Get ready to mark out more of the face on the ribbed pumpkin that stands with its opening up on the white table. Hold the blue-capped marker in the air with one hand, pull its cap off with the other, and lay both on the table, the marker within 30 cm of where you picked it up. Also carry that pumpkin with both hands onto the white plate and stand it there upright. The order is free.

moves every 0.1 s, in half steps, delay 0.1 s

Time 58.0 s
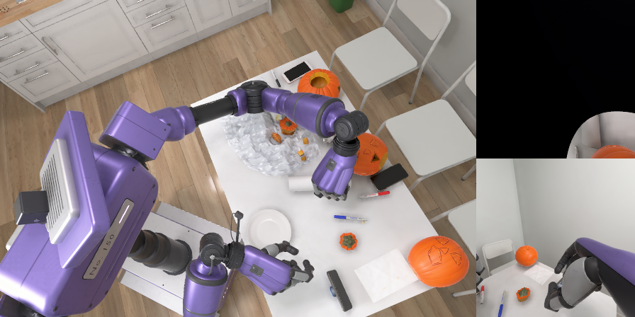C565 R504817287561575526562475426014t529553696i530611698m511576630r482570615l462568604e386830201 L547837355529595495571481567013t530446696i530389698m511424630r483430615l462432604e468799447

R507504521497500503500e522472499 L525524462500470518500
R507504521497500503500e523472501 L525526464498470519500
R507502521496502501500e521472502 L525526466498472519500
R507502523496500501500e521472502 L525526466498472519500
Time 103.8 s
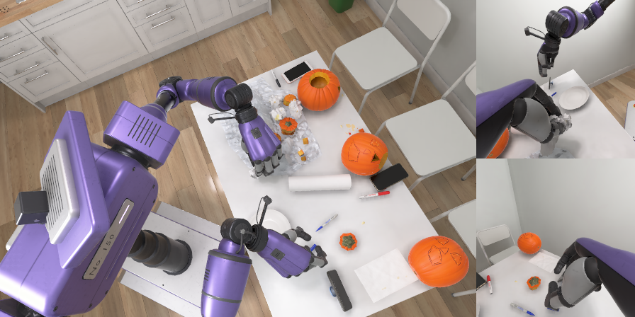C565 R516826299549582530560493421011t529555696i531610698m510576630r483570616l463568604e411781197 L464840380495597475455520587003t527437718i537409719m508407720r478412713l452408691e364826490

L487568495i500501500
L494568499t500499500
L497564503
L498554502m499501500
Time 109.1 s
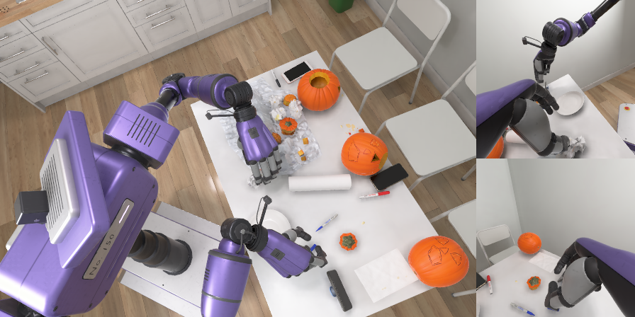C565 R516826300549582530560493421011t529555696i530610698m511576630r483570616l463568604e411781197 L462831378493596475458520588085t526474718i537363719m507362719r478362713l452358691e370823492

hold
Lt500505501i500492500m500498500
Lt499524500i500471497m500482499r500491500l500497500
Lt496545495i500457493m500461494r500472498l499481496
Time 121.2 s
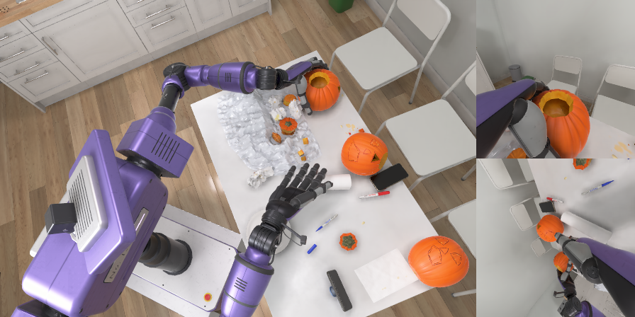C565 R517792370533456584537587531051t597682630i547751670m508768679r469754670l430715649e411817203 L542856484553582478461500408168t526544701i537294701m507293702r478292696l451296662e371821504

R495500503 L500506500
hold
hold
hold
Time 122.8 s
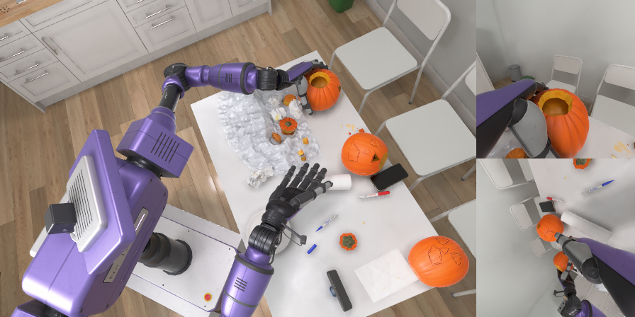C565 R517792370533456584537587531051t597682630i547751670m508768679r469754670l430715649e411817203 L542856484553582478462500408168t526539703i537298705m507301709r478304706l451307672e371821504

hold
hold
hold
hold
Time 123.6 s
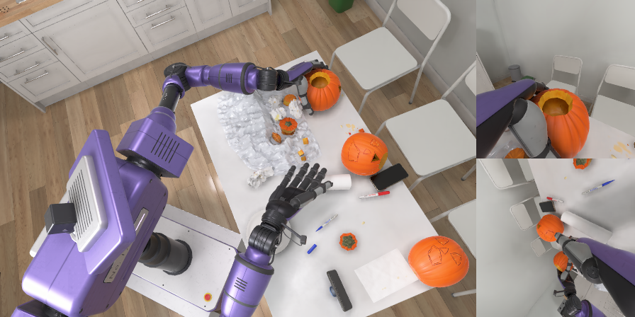C565 R517792370533456584537587531051t597682630i547751670m508768679r469754670l430715649e411817203 L542856484553582478462500408168t527539703i537297704m507301709r478304706l451307672e372821504

Lt500504498i500497497m500496496r500495496l500496497
Ll500495496
Lt500502499
hold
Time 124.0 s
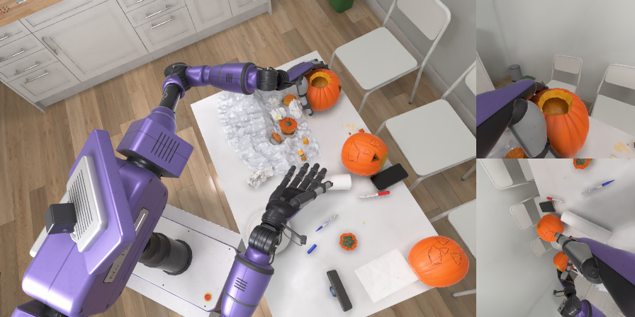C565 R517792370533456584537587531051t597682630i547751670m508768679r469754670l430715649e411817203 L542856484553582478462500408168t527543701i537294701m507297705r478299702l451304669e372821504

hold
L497498503t499501500
L495494503
L492492502
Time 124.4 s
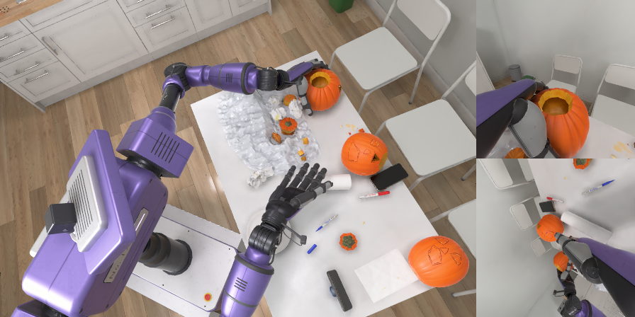C565 R517792370533456584537587531051t597682630i547751670m508768679r469754670l430715649e411817203 L542856484553582478462500408168t526544701i537293701m507297705r478299702l452303669e372821504

L494490499
L496490499m500496497r500493494l499493494
L496492501t500499500
Ll499494494
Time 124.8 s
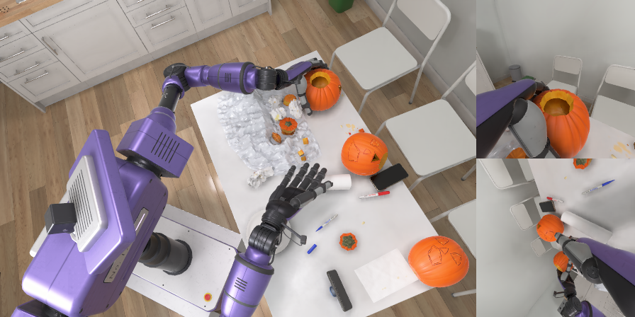C565 R517792370533456584537587531051t597682630i547751670m508768679r469754670l430715649e411817203 L541854485553582478462500408168t526544701i537293701m507295704r478295698l451300666e371821504

Ll500498498
hold
hold
hold
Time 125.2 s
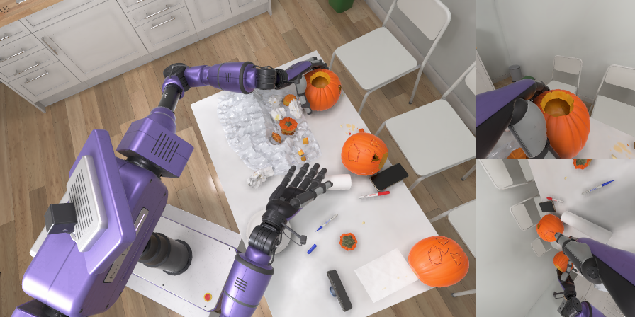C565 R517792370533456584537587531051t597682630i547751670m508768679r469754670l430715649e411817203 L541854485553582478462500408168t526543701i537293701m507293702r478292696l451298664e371821504

hold
hold
L498496500
hold
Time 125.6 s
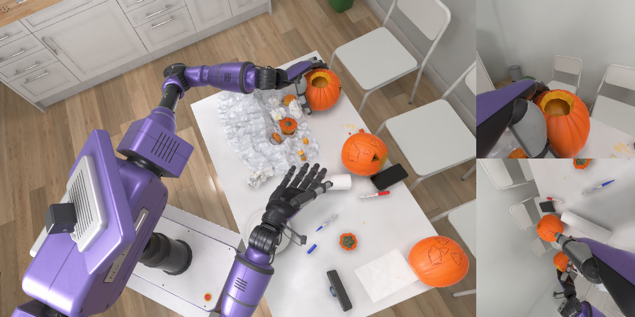C565 R517792370533456584537587531051t597682630i547751670m508768679r469754670l430715649e411817203 L541854485553582478462500408168t526543701i537293701m507293702r478292696l451298664e371821504

hold
hold
Lt500494503i500505505m500505505r500506505l500508507
hold
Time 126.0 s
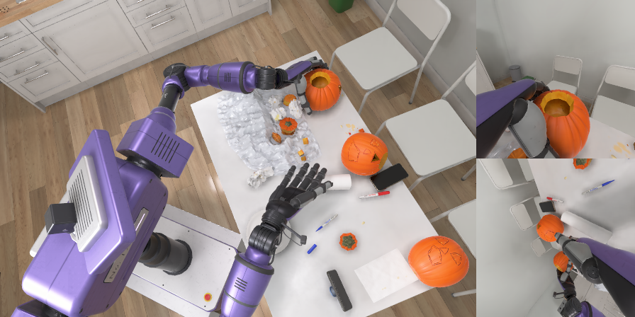C565 R517792370533456584537587531051t597682630i547751670m508768679r469754670l430715649e411817203 L541854485553582478462500408168t526543701i537294701m507293702r478292696l451298665e371821504

Li500506505m500506505r500506505l499508507
Li500502501m500506504r500506504l499507505
Lm500506504r500506504l500506504
Lt501499501m500506504r500505504l500505503
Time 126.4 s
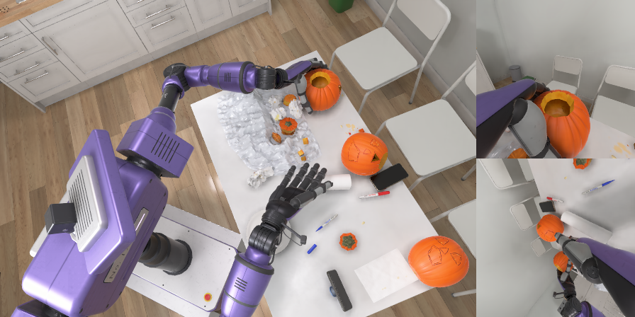C565 R517792370533456584537587531051t597682630i547751670m508768679r469754670l430715649e411817203 L541854485553582478462500408168t526537704i537298706m507300709r478300703l451311674e371821504

Lt501496502m500500499r500504503l500505503
Lt500495503r500505503l500505503
Lt500495503r500505503l500505504
Lt500496503r500505503l500504503
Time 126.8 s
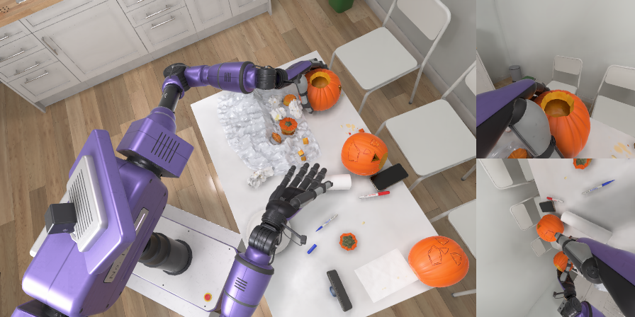C565 R517792370533456584537587531051t597682630i547751670m508768679r469754670l430715649e411817203 L541854485553582478462500408168t526533707i537298705m507300709r478307707l451317678e371821504

Lr500504503
Lt500496503r500504503l500502501
Lt500496503r500499500l500503501
Lt500496503r500499499l500501501
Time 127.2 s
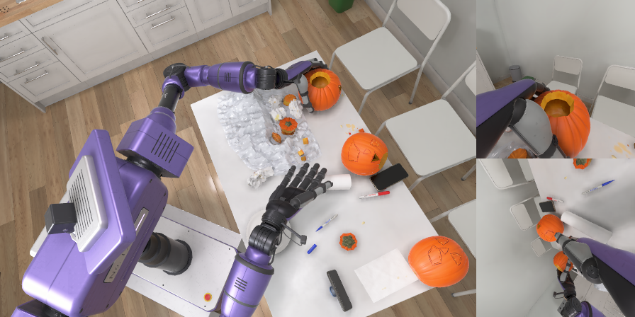C565 R517792370533456584537587531051t597682630i547751670m508768679r469754670l430715649e411817203 L541854485553582478462500408168t526528711i537298705m507300709r478310710l451321681e371821504

Lt500496502l500499500
Lt500494501i499505502m500502501r500496497l500486491
Lt501481504i499512505m500506502
Lt501469506i499518507m500510503
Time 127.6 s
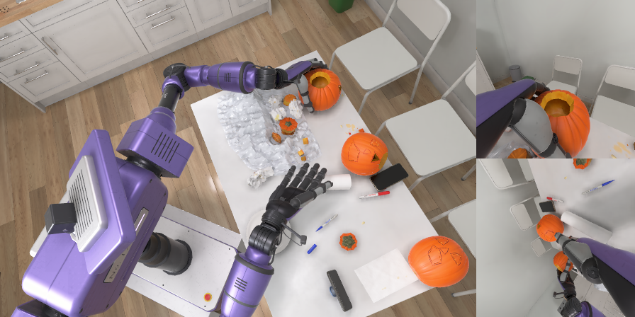C565 R517792370533456584537587531051t597682630i547751670m508768679r469754670l430715649e411817203 L541854485553582478462500408168t526524712i537298706m507300709r478307708l452316678e371821504

Lt500469506i499519507m500511502
Lr500501500
Lr500502500
hold
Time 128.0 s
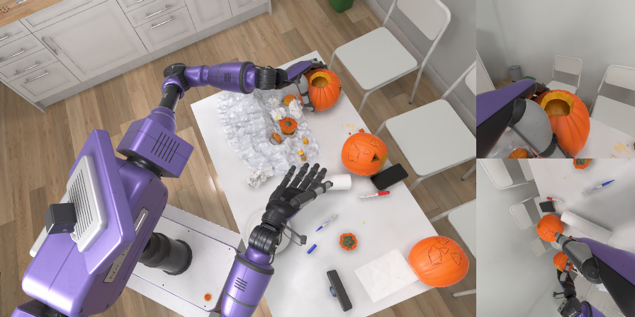C565 R517792370533456584537587531051t597682630i547751670m508768679r469754670l430715649e411817203 L541854485553582478462500408168t526521713i537299706m506301709r478306707l452313676e371821504

Lr500502501
hold
hold
Lr500499499
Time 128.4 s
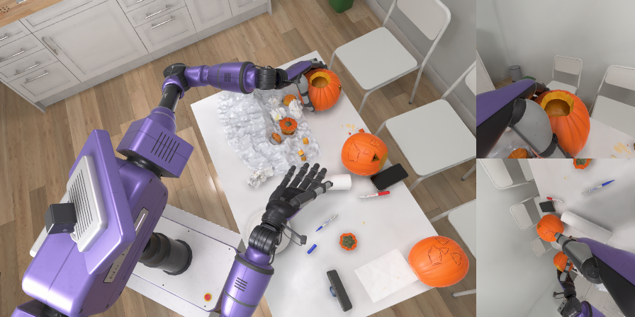C565 R517792370533456584537587531051t597682630i547751670m508768679r469754670l430715649e411817203 L541854485553582478462500408168t526521713i537299706m506302709r478308708l452313676e371821504

hold
hold
L499500496500504500500r500502501
L500500492500508500500
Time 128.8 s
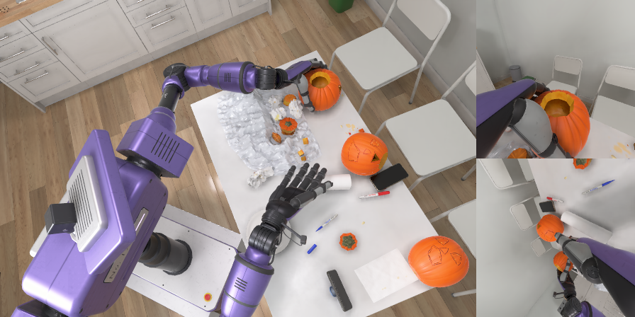C565 R517792370533456584537587531051t597682630i547751670m508768679r469754670l430715649e411817203 L541854485553582478462500408168t526521713i537299706m506301709r478307707l452313676e371821504

L503500483500512500500e522484506
L505500474500518500500e518480508
L507500464500524500500i500520507m501512502r501500500e516480509
L508500459500530500500e518478508
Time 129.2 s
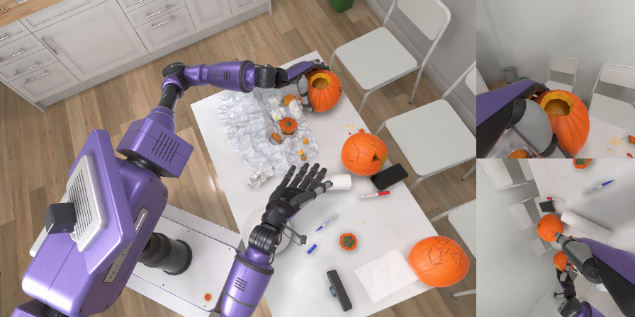C565 R517792370533456584537587531051t597682630i547751670m508768679r469754670l430715649e411817203 L542854481550582473452500412168t526520713i536299706m506301709r478308707l452313676e370820504

R495500503 L507500458500532500500
R497504505 L507500458498532500500
R500508508 L505500456498532498500
R503512512 L504502452498532498500t504474505r499502501
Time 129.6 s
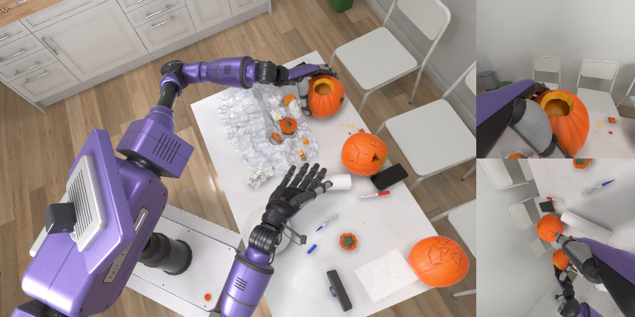C565 R517793370532456584537587531051t597682630i547751670m508768679r469754670l430715649e411817204 L543853473542582462433500426168t523519713i537298705m507300708r479307707l452313676e369817505

R503518516 L505502454498532500500
R504520518 L505504454498532500500e537470511
R506522519502500502500 L505504456496532501500e539464512
R506522519 L503504454496532501500t507474505m501514503r500501500
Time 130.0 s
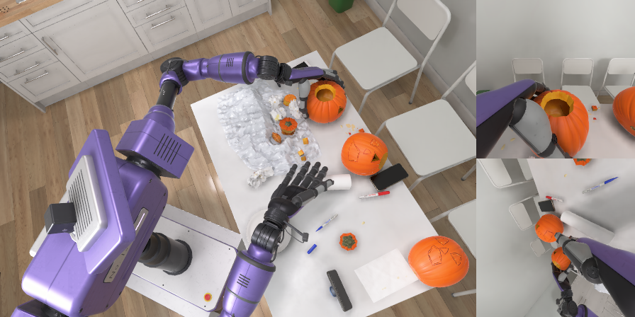C565 R519797374532456584537587532051t597682630i547751670m508768679r469754670l430715649e412818208 L544853465533583454417502444168t522519713i537298705m506300708r477307707l452313676e371812507

R508524519e506490517 L505504454494532501500
R508524519e507486515 L505504454495532503500
R506522519e508488517 L502504451497532503500r500502501
R506524519498500502500e506490517 L502504451496530501500
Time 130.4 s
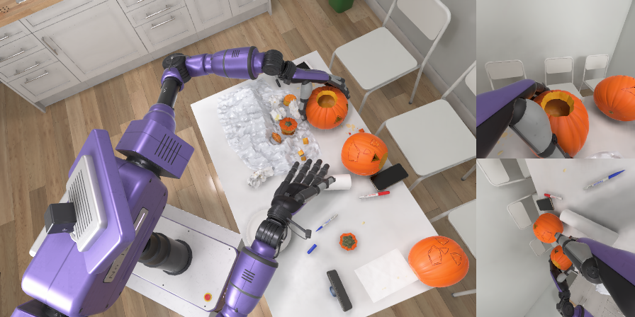C565 R521802378532454583537587533051t597682630i547751670m508768679r469754670l430715649e412818212 L545853457520582447406501466168t523520713i537298706m506300708r477307707l452313676e377808508

R504522518500500502500e506488517 L499504445496530501500t503471506i499519507m501511503r501501500
R504522518 L496506442497530503500t503470506r501499499
R504522520 L491508439497528503500
R506522517 L488508435497526503500r501503501
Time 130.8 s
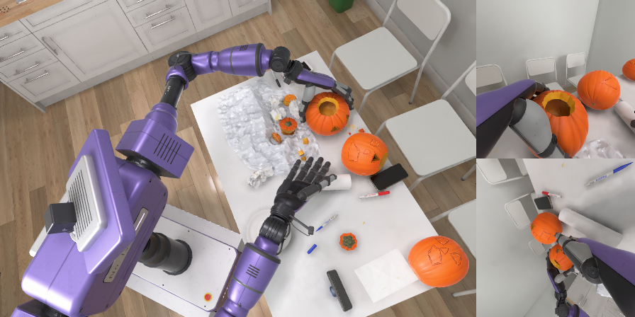C565 R524807382531453583537586535051t597682630i547751670m508768679r469754670l430715649e413818216 L545853448508583444401501488168t521519713i537298705m505299708r477306706l452313676e384807508

R506522517498500502500 L487508437497524503500
R505520515 L487508439497520503500
R503516514 L487508450497516503500
R501512512498502500500 L487510460497510503500e539476500
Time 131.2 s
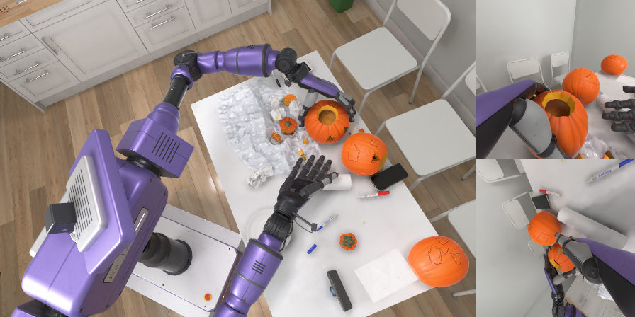C565 R526812385531453583536586535051t597682630i547751670m508768679r469754670l430715649e413817221 L543852438499582443400501504168t521519713i537298706m505300708r477307707l452313676e390806507

R501508506 L490510471497506503500
R497504505 L490510480
R495498503 L493508485
hold
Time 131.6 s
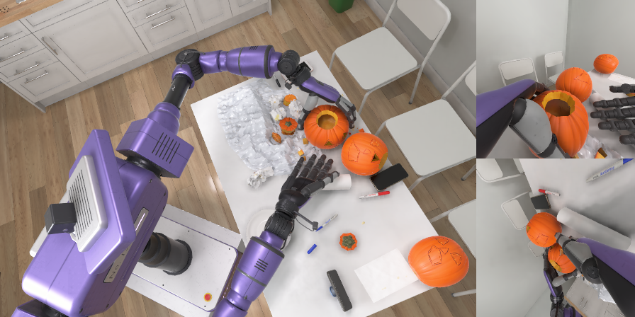C565 R527814387531453583536586535051t597682630i547751670m508768679r469754670l430715649e413818223 L542853434496582443400500507168t524520713i537298706m506300708r478307707l452313676e391805507

L495504495498502500500t500470506r501501500
L495504495
hold
hold
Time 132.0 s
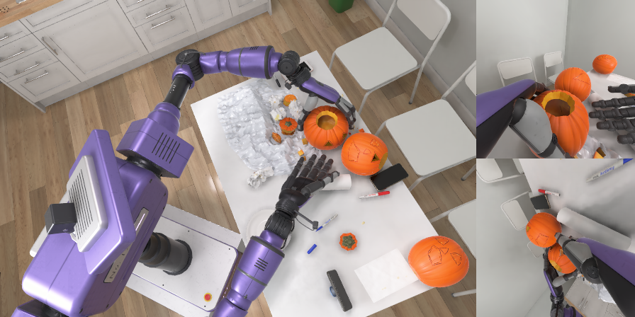C565 R527814387532454583536587535051t597682630i547751670m508768679r469754670l430715649e414817223 L542853434495581442400500508168t524520713i537298706m506300708r478307707l452313676e391805507

Lt499470506i500519507r501502501
hold
hold
Lt499471505r501500500
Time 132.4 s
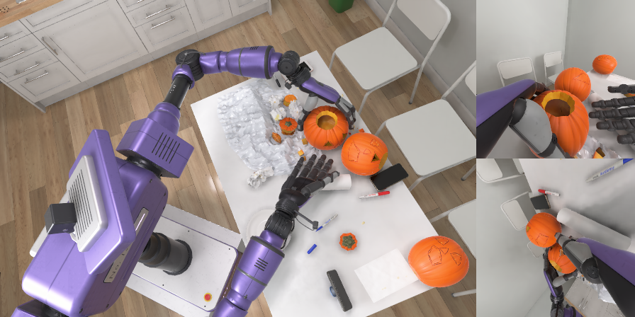C565 R527814387532454583536587535051t597682630i547751670m508768679r469754670l430715649e414817223 L542853434495581442400500508168t523519713i537298706m506300708r478307707l452313676e391805507

hold
hold
hold
hold
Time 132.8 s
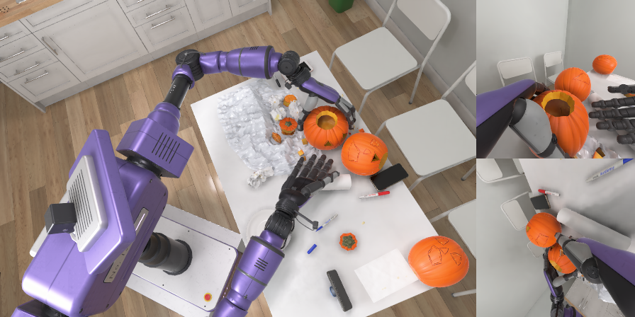C565 R527814387532454583536587535051t597682630i547751670m508768679r469754670l430715649e414817223 L542853433495581442400500508168t522519713i537298706m506300708r479307707l452313676e391805507

hold
hold
hold
hold
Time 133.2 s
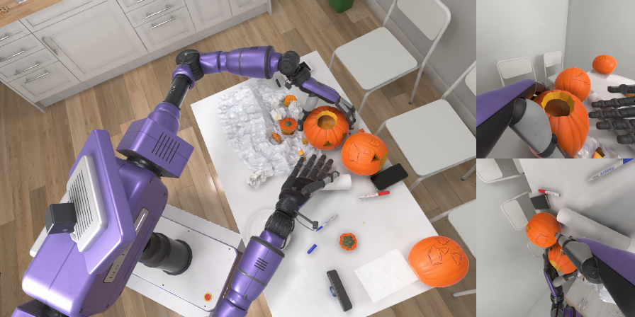C565 R527814387532454583536587535051t597682630i547751670m508768679r469754670l430715649e414817223 L542853433495581442400500508168t522519713i537298706m506300708r479307707l452313676e391805507

hold
hold
hold
hold
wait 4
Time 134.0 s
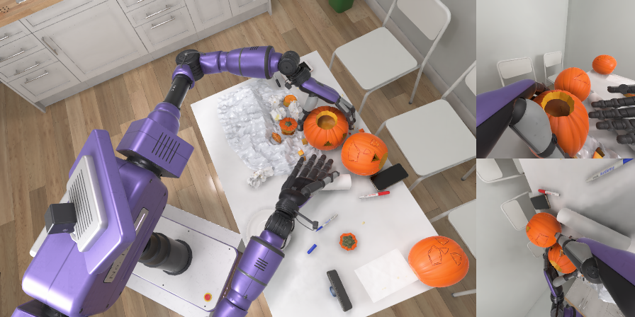C565 R527814387532454583536587535051t597682630i547751670m508768679r469754670l430715649e414817223 L542853433495581442400500508168t522520713i537298706m507300708r479307707l452313676e391805507

hold
Lt499470505i501519507m500510502r500501500
hold
hold
Lr500502501
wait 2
Lr500501500
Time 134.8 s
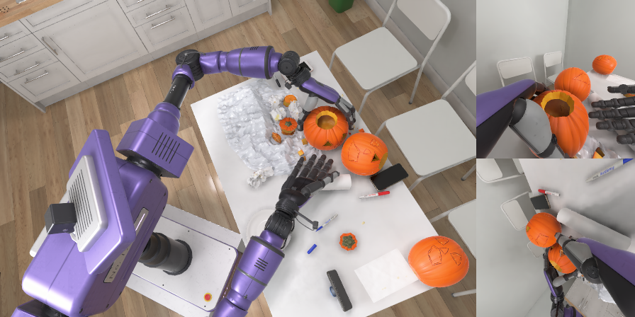C565 R527814387532454583536587535051t597682630i547751670m508768679r469754670l430715649e414817223 L541853433495581442400500508168t521519712i538299706m507300708r479306707l452313676e391805507

hold
hold
hold
hold
hold
Lt501470506r500502501
hold
hold
Lr500501500
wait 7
Lt502470506m499510502r500502501
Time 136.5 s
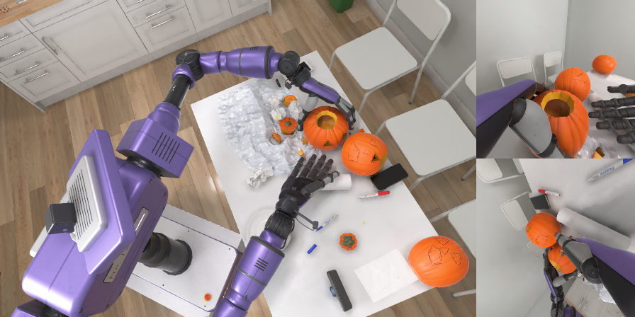C565 R527814387532454583536587535051t597682630i547751670m508768679r469754670l430715649e414817223 L541853433495581442400500508168t522520713i538299706m507300708r479307707l452313676e391805507

hold
hold
L497502497t502470506r500501500
hold
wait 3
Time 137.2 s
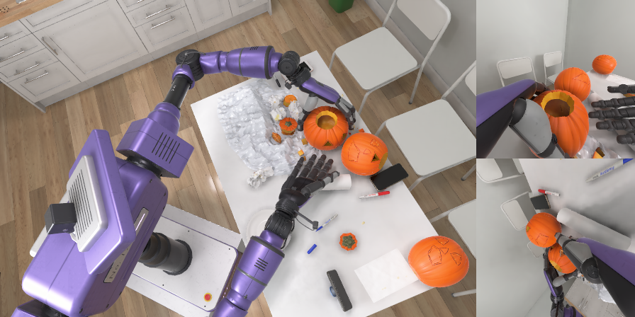C565 R527814387532454583536587535051t597682630i547751670m508768679r469754670l430715649e414817223 L542853433495581442400500508168t522520713i538299706m507300708r479307707l452313676e391805507

R492498502
R493500506
R496502509
R497506513e493518524
R499510516e492520530
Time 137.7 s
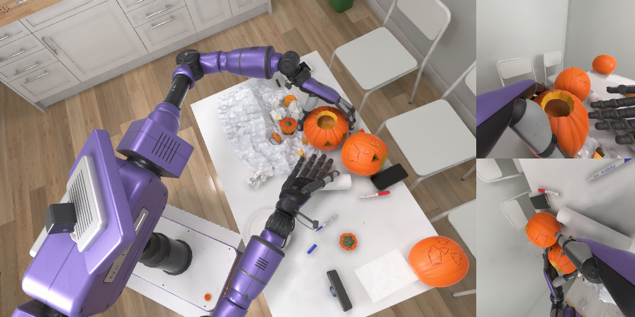C565 R528815388531454583536586535051t597682630i547751670m508768679r469754670l430715649e413818225 L542853433495581442400500508168t522520713i538299706m507300708r479307707l452313676e391805507

R500512520e491522537
R502512520500502502500e491520537
R504510520e493516536
R502510518e495512534
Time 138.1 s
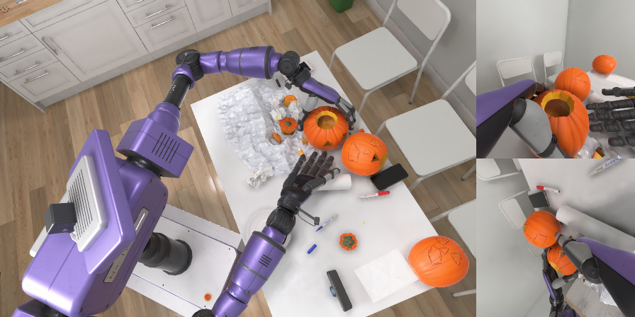C565 R530818392531453582536586536051t597682630i547751670m508768679r469754670l430715649e413820231 L542853433495581442400500508168t522520713i538299706m507300708r479307707l452313676e391805507

R501510516e494510530
R500504510e496506521
R497498507m499500500e496508517
Re495512515
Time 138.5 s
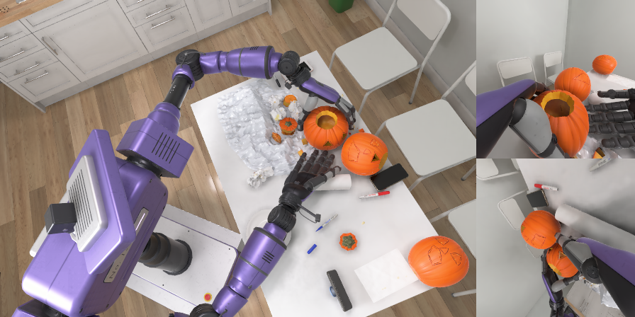C565 R531821395532453582536586535052t597682630i547751670m508769678r469754670l430715649e413818234 L542853433495581442400500508168t522520713i538299706m507300708r479307707l452313676e391806507

hold
hold
Ri498493508m499491510r502490510l502495506
R492494502i497495506m499488513r503489512
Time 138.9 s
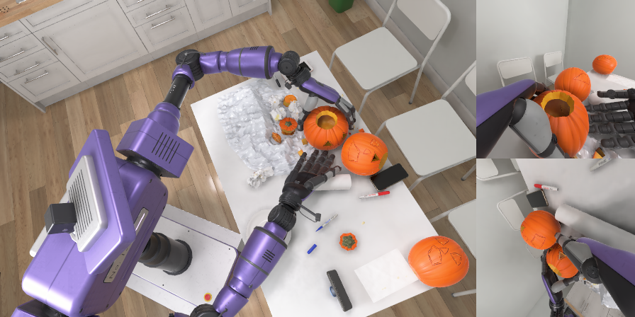C565 R531821395532454583536587534052t597682630i547751670m508769678r469753671l430715649e414816234 L542853433495581442400500508168t522520713i538299706m507300708r479307707l452313676e391805507

Ri497495506r503488512
Ri498495505r502488511
Ri499495506r501487511
Ri499495506r501487510
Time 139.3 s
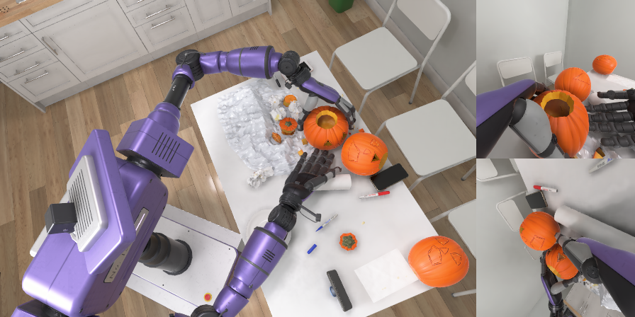C565 R532822395533455583535588533044t597682630i544743679m508762686r472738686l432710655e415814233 L542853434495581441400500508168t522520713i537298706m507300708r478307707l452313676e391806507

Ri499493507r502487510 Lt503470506m498510502r500502501
Ri499488511r502487510
Ri499489510r502486509
Ri499489509m499497502r502488508 Lr501500500
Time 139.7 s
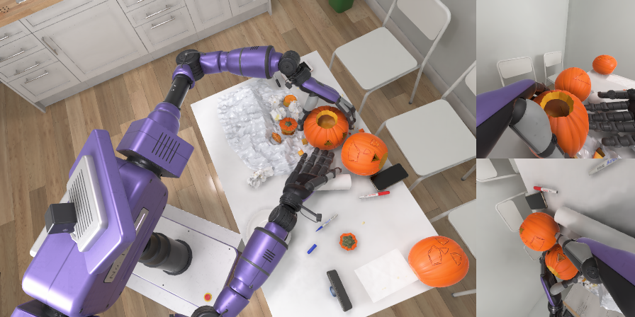C565 R532823394532457584535588532037t597682630i542733690m508758690r473730693l432710655e415813233 L542853434495581441400500508168t522519713i537298706m506300708r478307707l452313676e392805507

Ri500493505m499495504r502490506
Ri500495503r502491505
Rm499495505r502493504
R488478509m499494505 L494498493
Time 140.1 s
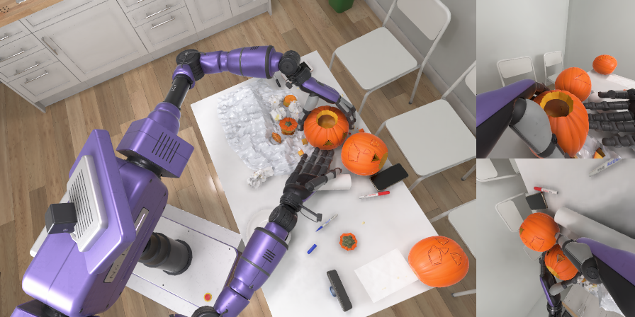C565 R532823394532457585535588531030t597682630i542722697m507755692r474726695l432710655e415812232 L542853434495581441400499508168t522519713i537298705m506300708r478306707l452313676e392805507

R488474509i500500501r502493504 L494496493
R488468509r501493504 L494490493
R488462509 L494482493
R488458509r502492505 L495474495
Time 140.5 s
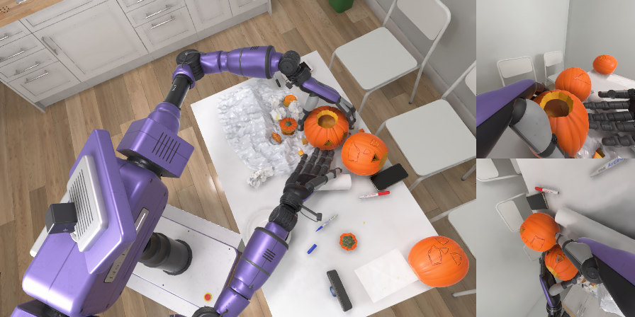C565 R532822394531458585536588530030t597682630i542723697m507754693r473725695l432710655e416809232 L542853434495581441400499508168t521519713i536298705m505300708r478306707l452313676e392805507

R488458509m500496504r503493504 L495468495
R486458509i500501499m500497503 L497462495t507471506i500519507m502511503r500502500
R486458509r503495503 L499458494
R486460509r501497502 L499460494
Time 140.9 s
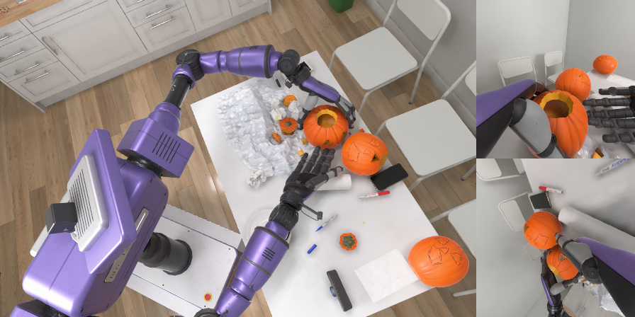C565 R532817394531458585536588530029t597682630i542722697m507752695r475722697l432710655e418804231 L541851434495581442400499507168t519519713i536298706m505299709r478306706l452313676e391805507

R486464509r500499501 L499464494r500503501
R484470510r499501500 L496470493
R483474508r499501500 L498472492
R484478510r499501500
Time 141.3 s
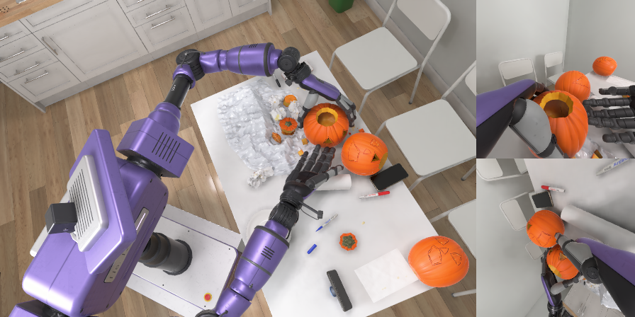C565 R532814394531458585536588530030t597682630i542723697m507752695r474725696l432710655e418801230 L541848434495581442400499507168t519519713i535299706m505300709r477306706l452313676e392805507

hold
R484484510r500498501
Rr501496502
L497476495
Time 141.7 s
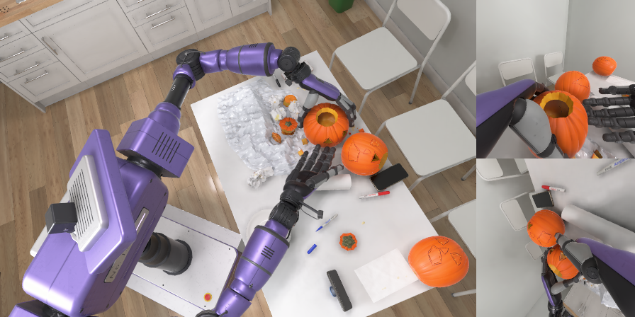C565 R532814394532458585536588530030t597682630i542723697m507753694r473726695l432710655e418802230 L541848434495582442400499508168t519519713i535299706m505300709r477306706l452313676e392805507

R484474510r502495503e472584524 L497468495e527492494
R484462510r503494503e462592531 L499456494e530504487
R483446508512502499500r503494503e453588541 L499440494e533504483
R485438505r503494503e449578548 L496430493e535494482
